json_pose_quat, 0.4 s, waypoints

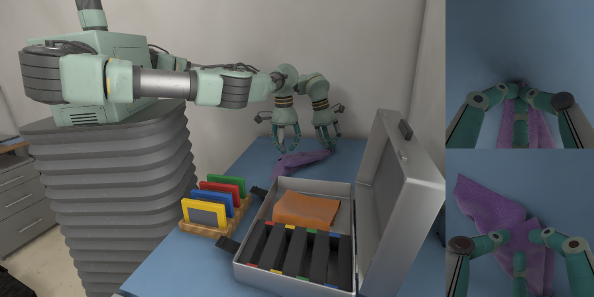R 518 167 867, -1 0 -100, 30 95 0, 27, tips 0 -22 146, 19 11 146, -19 11 147. L 700 278 823, 23 -8 -97, 83 -50 24, 0, tips 0 7 146, 9 -4 147, -6 -2 147. Base. Camera 445 -685 1204, -16 92 -35, 99 13 -11
{"right": {"position": [0.518, 0.167, 0.867], "rotation": [0.003, -0.152, -0.988, 0.002], "gripper": 0.027, "thumb": [0.000, -0.022, 0.146], "index": [0.019, 0.011, 0.146], "middle": [-0.019, 0.011, 0.147]}, "left": {"position": [0.700, 0.278, 0.823], "rotation": [0.091, 0.863, 0.491, 0.082], "gripper": 0.000, "thumb": [0.000, 0.007, 0.146], "index": [0.009, -0.004, 0.147], "middle": [-0.006, -0.002, 0.147]}, "base": [0.000, 0.000, 0.000]}

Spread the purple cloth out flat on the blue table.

{"right": {"position": [0.523, 0.169, 0.857], "middle": [-0.019, 0.011, 0.146]}, "left": {"position": [0.701, 0.278, 0.823], "rotation": [0.091, 0.864, 0.487, 0.084], "thumb": [0.000, -0.002, 0.140], "index": [-0.005, 0.002, 0.138], "middle": [0.009, 0.005, 0.137]}}
